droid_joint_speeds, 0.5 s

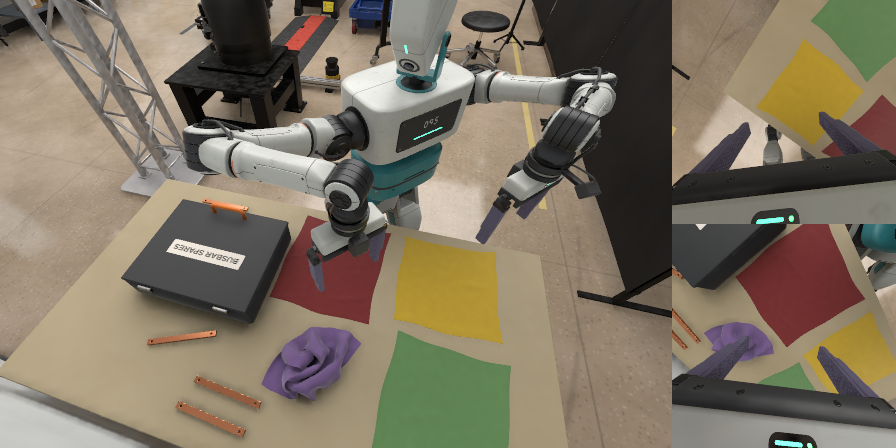R joints -10 111 28 116 -64 96 -146, 343 -375 200, 0 0 -100, 0 100 0, 128. L joints 109 9 -84 80 107 -102 74, 441 -7 217, 0 0 -100, 0 -100 0, 128. Torso joints 331. Base. Camera 612 -550 780, -53 30 -79, 51 86 -2

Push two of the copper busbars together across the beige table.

[0.10, -0.10, -0.08, -0.05, -0.07, 0.09, 0.14, 0.00, 0.00, 0.00, 0.00, 0.00, 0.00, 0.00, 0.00, 0.00, 0.000, 0.000, 0.000, 0.000]
